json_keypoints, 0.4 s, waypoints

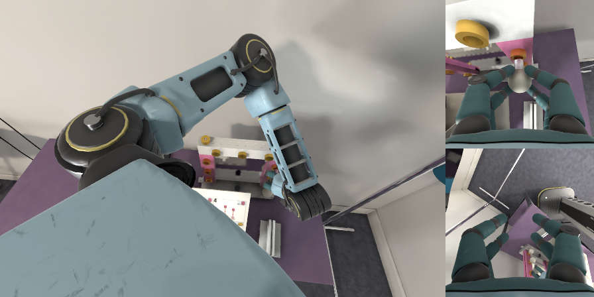R 463 -261 1120, 0 0 -100, -100 9 0, 39, tips 18 -27 131, 19 28 131, -19 27 131, -19 -27 131. L 400 156 962, 35 48 -80, 67 -73 -15, 13, tips 19 14 130, 19 -15 130, -19 -17 131, -19 19 130. Base. Head 52 56. Camera 98 54 1541, 34 44 -83, 79 -61 0
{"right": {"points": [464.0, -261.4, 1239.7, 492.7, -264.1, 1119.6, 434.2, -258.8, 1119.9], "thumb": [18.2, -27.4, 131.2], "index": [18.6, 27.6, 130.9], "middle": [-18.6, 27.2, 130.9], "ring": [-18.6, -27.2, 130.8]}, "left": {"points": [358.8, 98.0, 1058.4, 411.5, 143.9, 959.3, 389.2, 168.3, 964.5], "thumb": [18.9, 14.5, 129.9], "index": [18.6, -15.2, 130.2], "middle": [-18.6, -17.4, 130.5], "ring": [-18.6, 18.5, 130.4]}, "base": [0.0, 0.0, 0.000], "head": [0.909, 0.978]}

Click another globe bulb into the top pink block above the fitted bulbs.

{"right": {"points": [464.4, -261.5, 1239.4, 493.0, -264.5, 1119.2, 434.6, -259.2, 1119.5], "thumb": [18.0, -27.5, 131.2], "index": [18.6, 27.3, 130.9], "middle": [-18.6, 27.5, 131.0], "ring": [-18.6, -27.5, 130.9]}, "left": {"points": [363.1, 103.8, 1057.8, 412.0, 155.1, 960.4, 398.6, 169.7, 963.4], "thumb": [18.6, 6.8, 127.3], "index": [18.6, -2.3, 125.2], "middle": [-18.6, -1.5, 124.6], "ring": [-18.6, 2.7, 124.5]}, "base": [0.3, 0.3, 0.001], "head": [0.906, 0.978]}
